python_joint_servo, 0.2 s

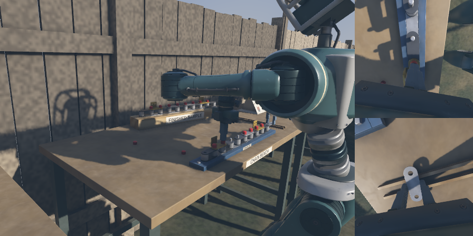R joints 72 82 -90 77 -89 72 -91, 388 -583 24, -1 0 -100, 100 -8 -1, 29. L joints 85 24 -95 118 -98 85 -11, 338 36 82, 0 -1 -100, -96 27 0, 0. Torso joints 420. Base. Camera -188 912 417, 65 -72 -25, -74 -67 3
right.servo_j([1.253, 1.436, -1.573, 1.341, -1.545, 1.261, -1.594])
right.gripper.move(0.029)
left.servo_j([1.480, 0.424, -1.666, 2.055, -1.705, 1.481, -0.198])
left.gripper.move(0.000)
torso.move(0.420)
base.move(0.000, 0.000, 0.000)

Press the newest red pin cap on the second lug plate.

right.servo_j([1.283, 1.454, -1.546, 1.369, -1.557, 1.318, -1.582])
right.gripper.move(0.000)
left.servo_j([1.464, 0.422, -1.681, 2.047, -1.727, 1.469, -0.203])
